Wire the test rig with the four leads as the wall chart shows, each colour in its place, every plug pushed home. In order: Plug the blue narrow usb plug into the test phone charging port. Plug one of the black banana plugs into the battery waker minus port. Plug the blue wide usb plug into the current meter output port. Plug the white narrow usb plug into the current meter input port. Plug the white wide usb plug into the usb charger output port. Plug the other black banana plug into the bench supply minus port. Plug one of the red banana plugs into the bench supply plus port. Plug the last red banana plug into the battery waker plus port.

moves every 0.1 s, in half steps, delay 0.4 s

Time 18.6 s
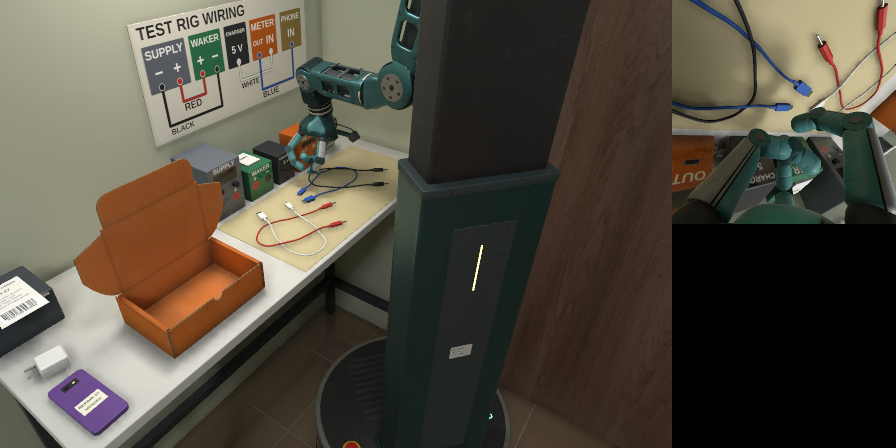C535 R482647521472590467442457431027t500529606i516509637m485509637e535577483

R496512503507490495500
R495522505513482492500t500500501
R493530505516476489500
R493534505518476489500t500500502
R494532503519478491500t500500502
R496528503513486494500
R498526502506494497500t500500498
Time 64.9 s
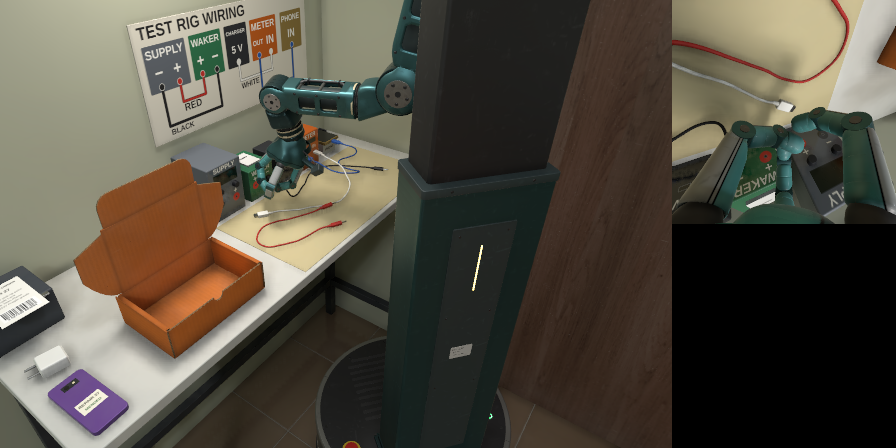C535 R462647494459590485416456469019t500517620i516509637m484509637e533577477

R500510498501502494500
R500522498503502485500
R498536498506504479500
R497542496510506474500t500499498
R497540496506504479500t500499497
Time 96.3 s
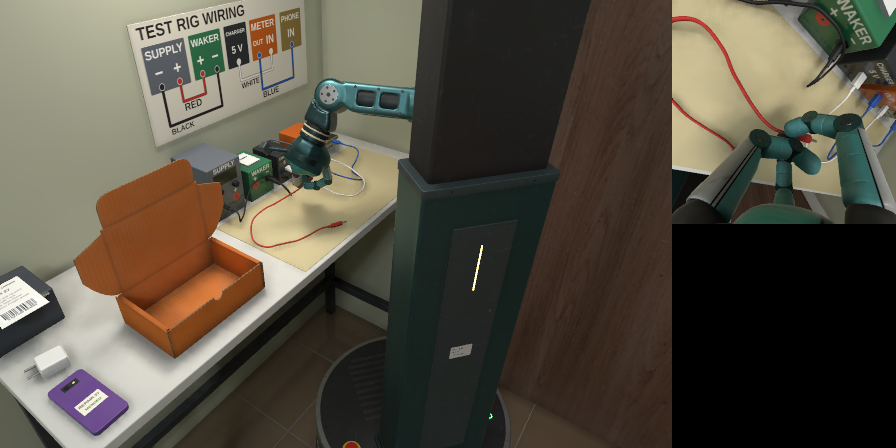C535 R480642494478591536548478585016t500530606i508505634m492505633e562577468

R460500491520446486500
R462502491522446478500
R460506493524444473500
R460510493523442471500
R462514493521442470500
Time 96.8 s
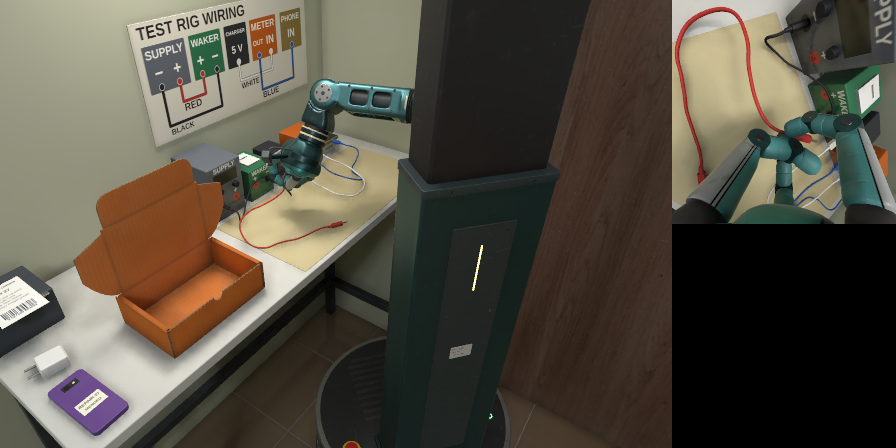C535 R469641491453584527500469595016t500530606i509505634m492505633e558577468

R464518494519444468500
R467522498515452469500
R469524499509462472500
R474528503500478478500
R481530507493492481500
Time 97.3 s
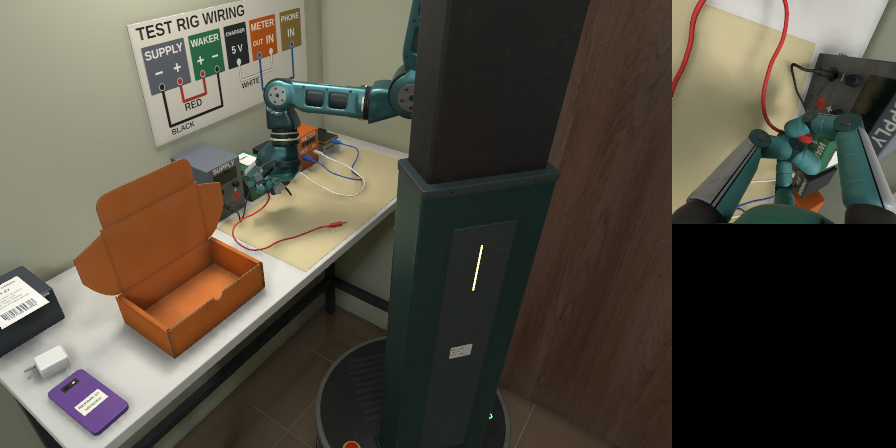C535 R459644489461589523445458572016t500530606i509505634m492505633e538578475

R489522508489498486500
R495512505492500491500
R498506502497500494500
hold
hold
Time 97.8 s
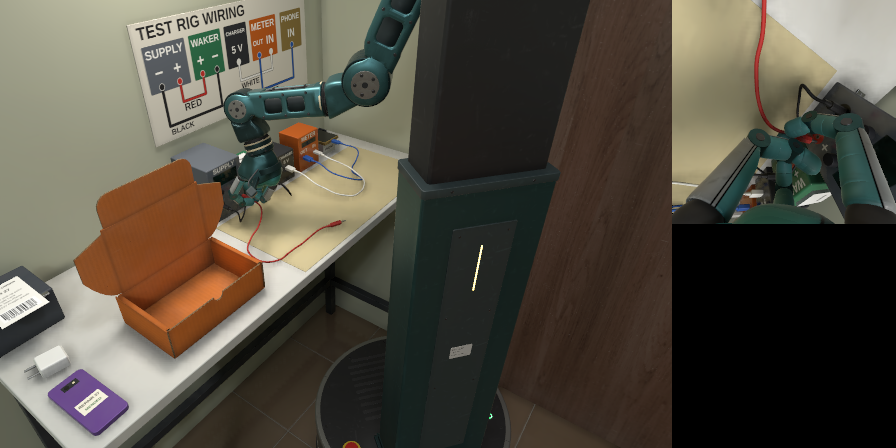C535 R452651489476596517422471555016t500530606i509505634m492505633e516573478

R496502503498500498500
R495504505497500496500
R491502508497500496500
R491500508500500500500
R484498511509500515500
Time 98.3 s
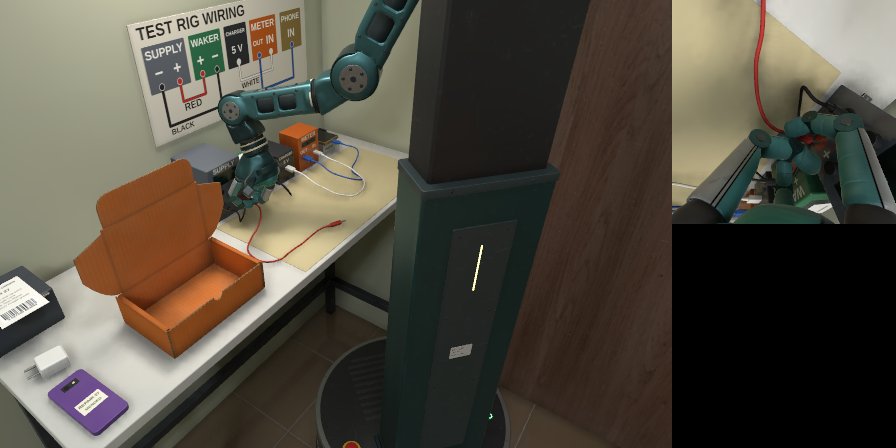C535 R452652490479597514421475555016t500530606i509505634m492505633e511571480

R480498516516500524500
R475496519514500520500
R473494519
R475496517
R476496514503500504500
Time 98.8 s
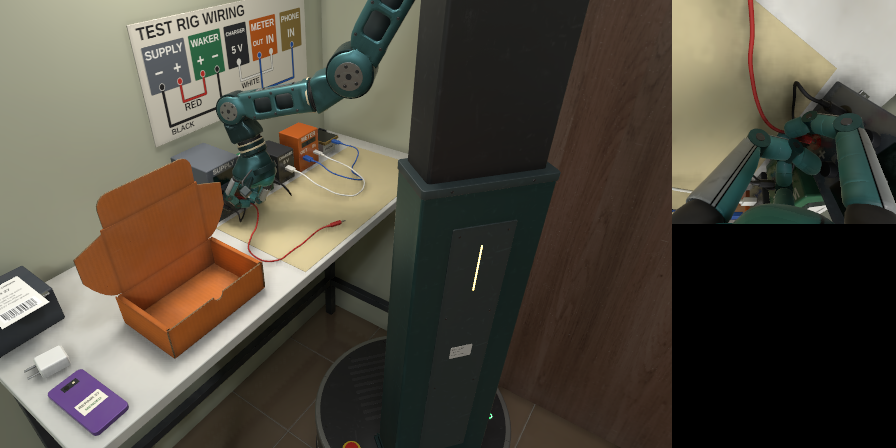C535 R450653492476596517422471555016t500530606i509505633m492505633e509570480

R491498504t500499497
R498498498t500497500
R504500497
R507502495t500499498
hold
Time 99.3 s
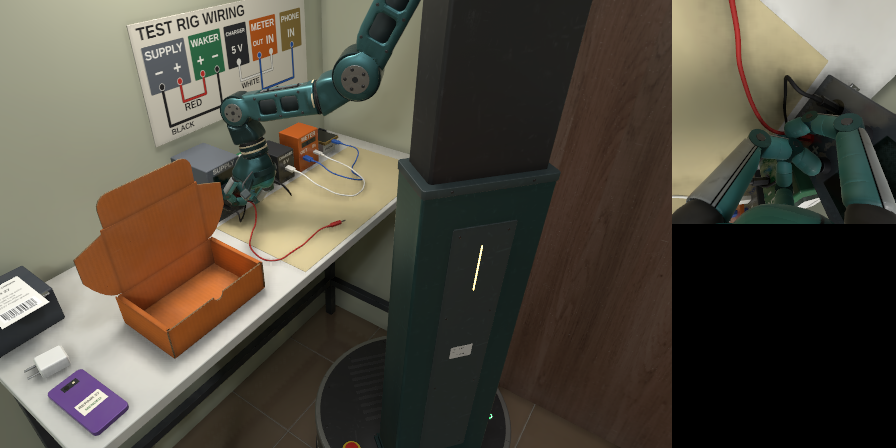C535 R447653493470593521423464553016t500529605i508505633m492505633e512571480

hold
hold
R502500500487500508500t500479525i502501504m497502504
R500500502475500517500t500457534i508505505m491505505
R501500504471500521500t500459529i509505505m490506505
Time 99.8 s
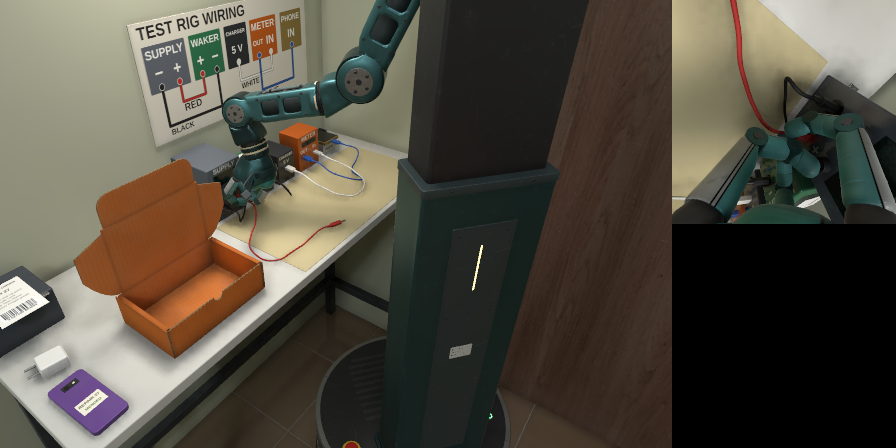C535 R448653493469593521424462553014t500527602i509505633m492505633e514572479

R501500504477500518500t500471513i509505503m490505503
R506498499488500512500t500482506i502501500m498501500
R513494492499502506500t500485506i499500499m501499499
R522478486512504512500t500487506i498499498
R531462482522508519500t500491505m502499499
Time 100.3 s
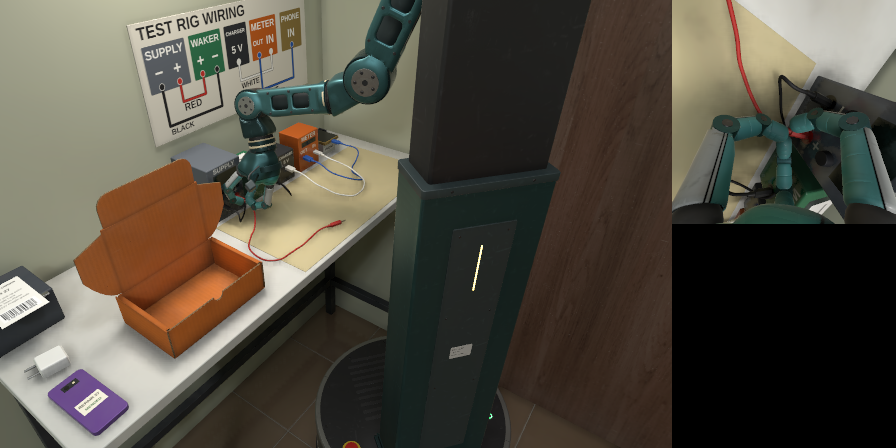C535 R447652493459591506428463559013t500492631i515509638m484509638e518573481

R541452480526516522500t500497503
R543454480520528523500t500506499
R546470482502542522500t500508498
R546488482481554520500t500507497
R544500484469558518500
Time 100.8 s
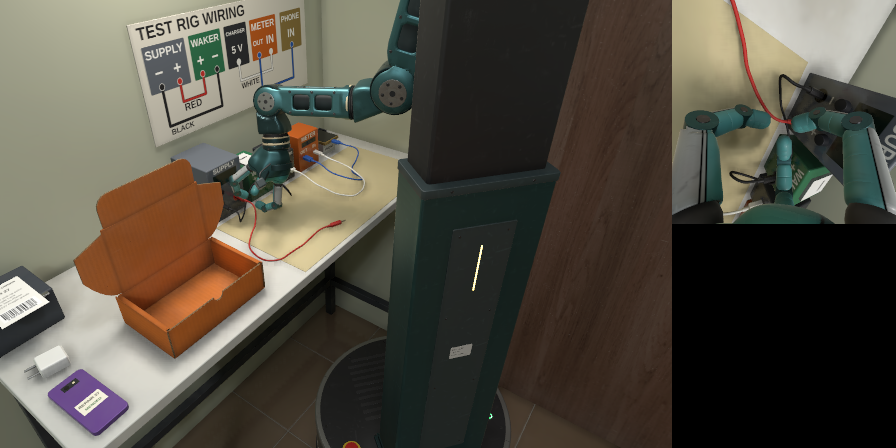C535 R452646491448584514436451559025t500474639i516509636m484509637e531577477

R544504484463556521500
R544504484459550523500t500501500
R544500484459546523500
R542498486463542521500
R542498486466544514500
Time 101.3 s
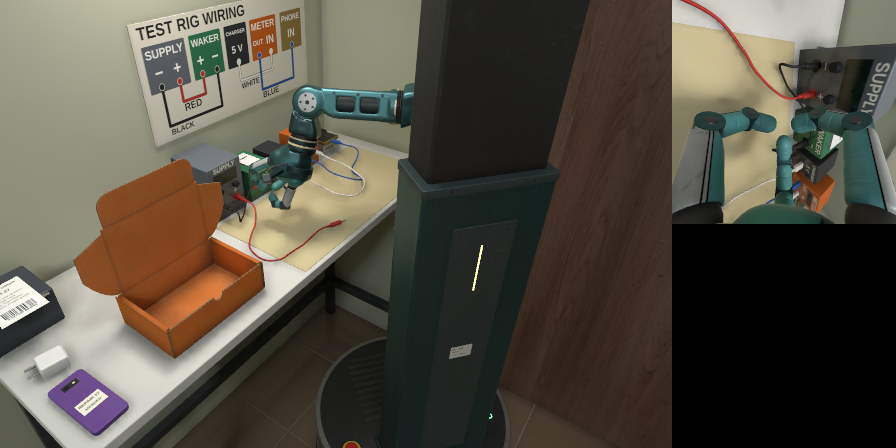C535 R463641487445578531476450583020t500482636i516509636m484509637e553578472

R542498486472548501500
R542500486478552488500
R540502487484554476500
R534504488487554470500
R532508488489556461500
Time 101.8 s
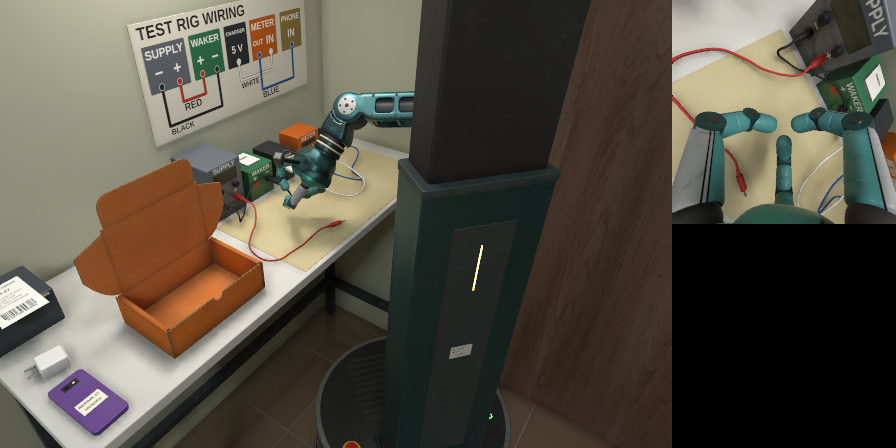C535 R475641483446579528522482596019t500482636i516509636m484509637e570575466

R533514490492562453500
R533518490493564448500
R533520490491562447500
R529518493490552453500
R521514494492536467500
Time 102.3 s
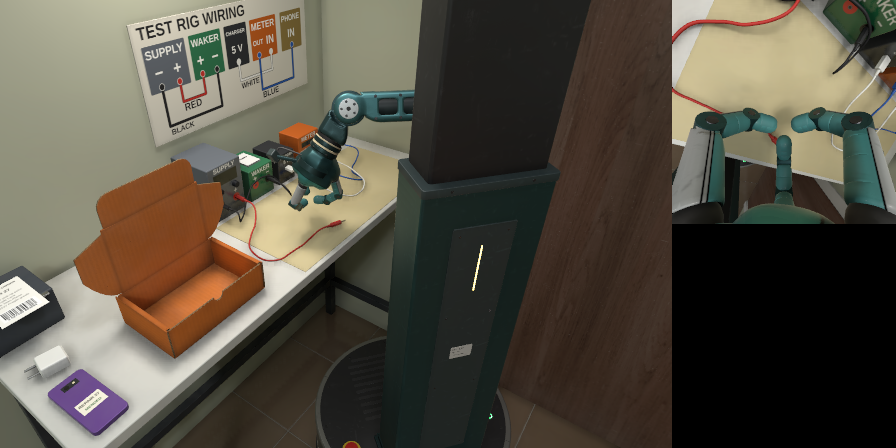C535 R486642480485592535561481577019t500482636i516509636m484509637e572574472

R514508498495520481500
R508502499497508492500
hold
hold
hold
